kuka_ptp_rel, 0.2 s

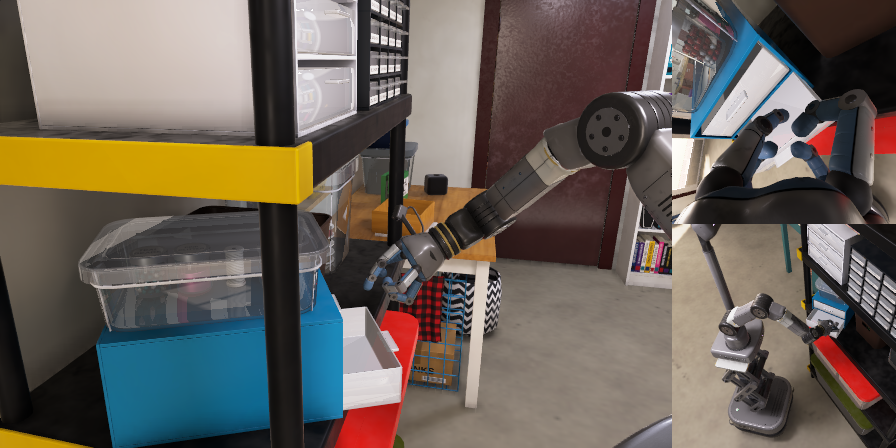R joints 3 41 92 78 56 56, 522 161 120, 32 80 -51, -20 -46 -86, 7, tips 0 -1 124, 19 0 91, 0 20 91, -19 0 91. Torso joints 334. Camera -135 606 477, 83 -48 -30, -50 -87 -1

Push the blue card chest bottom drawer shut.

PTP_REL {A1 4.03, A2 0.21, A3 1.63, A4 -2.64, A5 1.78, A6 -2.49}
GRIP(6.3)
SET_thumb({thumb_x 0.0, thumb_y 0.7, thumb_z -1.0})
